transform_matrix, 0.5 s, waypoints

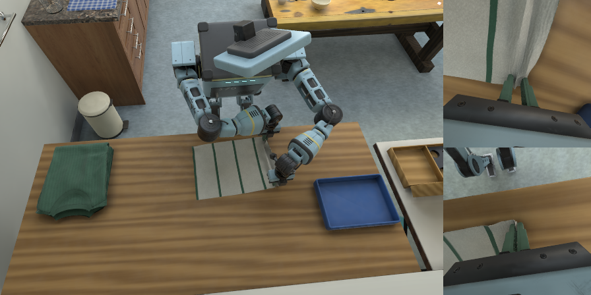R 319 129 13, 0 -2 -100, -6 100 -2, 4. L 574 135 14, -1 1 -100, -5 100 1, 17. Base. Camera 998 -187 1172, -49 6 -87, 11 99 1
right matrix: -0.998 -0.059 -0.001 0.319 -0.059 0.998 -0.019 0.129 0.002 -0.019 -1.000 0.013; gripper: 0.004
left matrix: -0.999 -0.051 -0.006 0.574 -0.051 0.999 0.006 0.135 0.006 0.006 -1.000 0.014; gripper: 0.017
base: 0.000 0.000 0.000

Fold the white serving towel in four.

right matrix: -0.998 -0.058 -0.006 0.319 -0.058 0.998 -0.031 0.128 0.008 -0.030 -1.000 0.010; gripper: 0.005
left matrix: -0.999 -0.049 -0.005 0.574 -0.049 0.999 -0.003 0.129 0.005 -0.003 -1.000 0.012; gripper: 0.011
